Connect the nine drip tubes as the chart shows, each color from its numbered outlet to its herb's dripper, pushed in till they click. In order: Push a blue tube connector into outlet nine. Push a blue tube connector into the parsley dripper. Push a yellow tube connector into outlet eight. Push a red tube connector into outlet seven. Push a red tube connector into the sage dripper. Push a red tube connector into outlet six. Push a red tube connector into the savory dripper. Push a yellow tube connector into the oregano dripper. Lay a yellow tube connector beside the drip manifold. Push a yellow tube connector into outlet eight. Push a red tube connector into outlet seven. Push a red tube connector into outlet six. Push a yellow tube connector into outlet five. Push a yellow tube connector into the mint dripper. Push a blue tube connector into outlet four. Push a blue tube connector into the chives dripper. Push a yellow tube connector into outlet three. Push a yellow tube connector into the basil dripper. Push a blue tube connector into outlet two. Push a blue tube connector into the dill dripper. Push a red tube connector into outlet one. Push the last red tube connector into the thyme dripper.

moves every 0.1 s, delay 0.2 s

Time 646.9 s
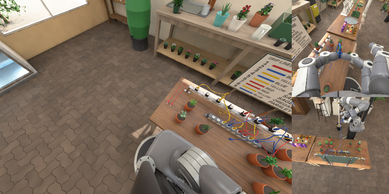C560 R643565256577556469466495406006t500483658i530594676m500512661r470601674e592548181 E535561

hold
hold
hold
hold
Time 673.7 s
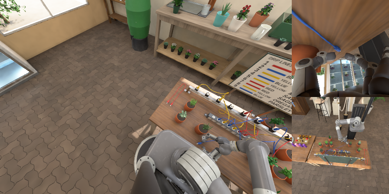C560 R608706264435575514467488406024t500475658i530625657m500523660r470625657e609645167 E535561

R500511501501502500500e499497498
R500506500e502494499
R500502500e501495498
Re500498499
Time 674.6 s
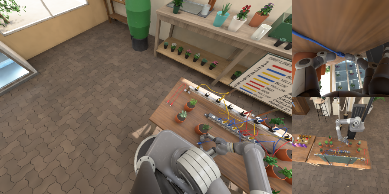C560 R608711265435574518462490408024t500476657i530625657m500522660r470625657e609643166 E535561

Rt500504500m500494499
Rm500495500
Rt500498500m500499500
Rt500501499i500498502m500496498r500498501
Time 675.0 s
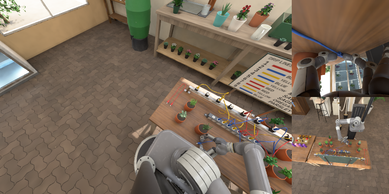C560 R608711265435574518462490408013t500480658i530625657m500516660r470625657e609643166 E535561

R499499500i500495504r500497503e502496500
R500496500t500503499i500494505m500495498e504488498
R500490500i500495504r500495504e507479498
R501483499t500503499i500495504m500497499r500496503
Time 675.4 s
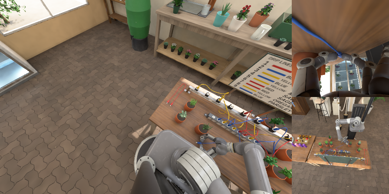C560 R608710265435574518462490408009t500480657i530621660m500512659r470623659e610641165 E535561

R502473498500500499500t500503499i500493505m500496499r500495504
R502466497499500498500t500504499i500492506m500495498r500493505e502474496
R502464496499499497500t500505498i500492505m500494497r500492506e502471497
R503467496499499497500t500506498i500493505m500493497r500492505e501472497
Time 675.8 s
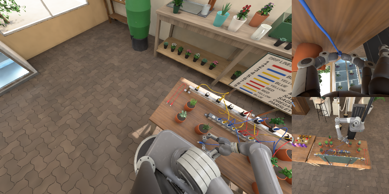C560 R608699264437576518462490408007t500481657i530614666m500512659r470617664e612630164 E535561

R503474497499499498500t500506497i500495503m500492496r500494504e500479497
R501483498499499499500t500507497m500491496r500495503
R500492499m500489495
Rt500508496i500496502m500489494r500494503
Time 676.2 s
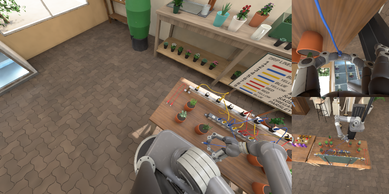C560 R610689263440578516463490408007t500482658i530607670m500512659r470609669e612621163 E535561

Ri500493504m500488494r500493504
Ri500492504r500492504
R501499500i500493504r500493504
R504493500499500497500
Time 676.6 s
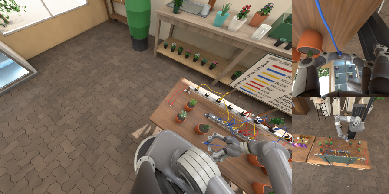C560 R609687263440578515463490408006t500482658i530602673m500511660r470602673e612619163 E535561

R509485500498499494500
R515473499497498491500i500498501r500497501e504471504
R520462499496497487500e502460504
R523456499496497485500e500454506
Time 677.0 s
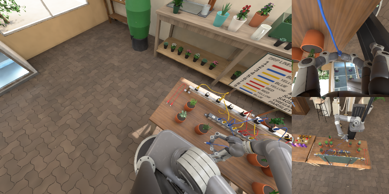C560 R612683263444582513463490408006t500482658i530597676m500511660r470596676e613615163 E535561

R525454500495497484500t500509495i500499500m500487493e499452509
R526453501495497484500t500510494m500485491e497452510
R525453503495498484500t500512493m500483489e495455511
R524454507495498483500t500513492m500481487e496457515
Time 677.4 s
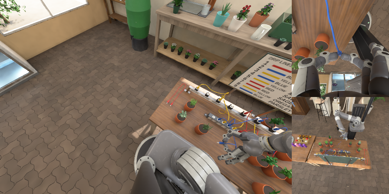C560 R623663262465594505465492407006t500482658i530595676m500511660r470594676e613596166 E535561

R523455513496498483500t500514491m500479486e497458520
R522456519496498484500t500515491i500501500m500478486r500501499e499460524
R521457521496498484500t500516490m500477485r500502499e499462527
R521457522496498484500t500516491m500478486r500501500e498464528
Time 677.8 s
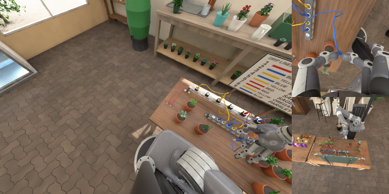C560 R636641267492600497466495406006t500482659i530595676m500511660r470594676e611572175 E535561

R521456523496498483500t500517489i500499500m500477484e496466528
R521457523496499483500t500516489m500479486r500499501e495468528
R520457522496499483500t500518487m500478485e493470528
R520457522496499483500m500479488e492472527
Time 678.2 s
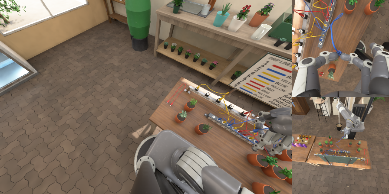C560 R646621277517598490468496405005t500481660i530595676m500509658r470596676e610557188 E535561

R521458522497499483500t500519487e492475527
R521461524497499484500e494478528
R521466526498500485500e496481530
R520476533499502486500e499484535
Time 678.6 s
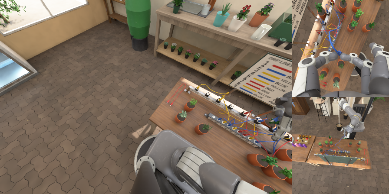C560 R655603287540590486469499405005t500481660i530595676m500509658r470595676e607545201 E535561

R519487540501505487500e503487541
R519497546503507489500e507491546
R518505548504507491500e502490550
R515514544504506492500e499492547
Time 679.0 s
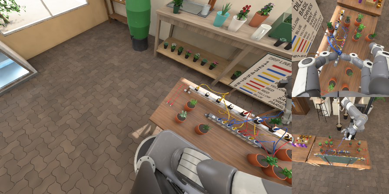C560 R663596301554583483463504407005t500481660i530595676m500509658r470595676e607540214 E535561

R511523537503505492500t500519486m500480489e506501539
R507535526e515510527
R504547518501501497500e519515519
R501553513501500498500e520518516
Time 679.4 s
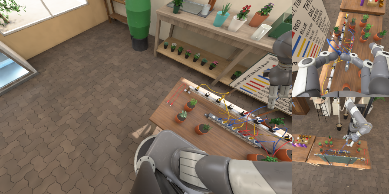C561 R670605320561577480456512411005t500481660i530595676m500509659r470595676e610539237 E535561

R499555512e520520516
R499555511500499499500e521522517
R500554511e521524519
R502553511e521526518
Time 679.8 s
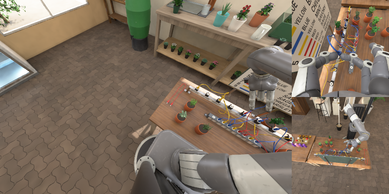C560 R670625325562575480455513412005t500481660i530595676m500509659r470595676e616545244 E535561

R505551510500500500500e521528517
R509548508e520529516
R510547508t500519485m500481490e518530513
R510545506e517530511
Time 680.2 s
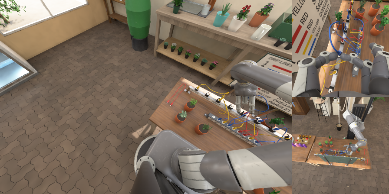C561 R672649331563575479455513412005t500481660i530595676m500509659r470595676e627559254 E535561

R509543504e515528509
R506538502e512524507
R504531501m500479487e509520505
R502521500m500477484e506513502
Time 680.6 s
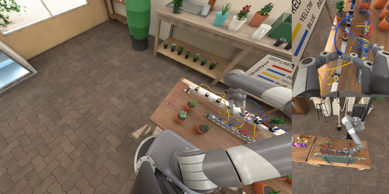C560 R676666333563575479455513412006t500482659i530595676m500511661r470595676e632569259 E535561

R500512499t500513491i500499501r500499500
R499505499t500509496m500477483
R499502500t500504501i500498501m500485489r500498500
Rt500506500i500499500m500483488r500499500
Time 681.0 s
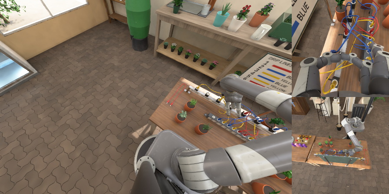C560 R677674333563575479455513411000t500490652i530595676m500508661r470594677e635575261 E535561

Rt500508499m500480486r500501500
Rt500509497i500501499m500478484
Rt500510496m500476482
Ri500501500m500477483
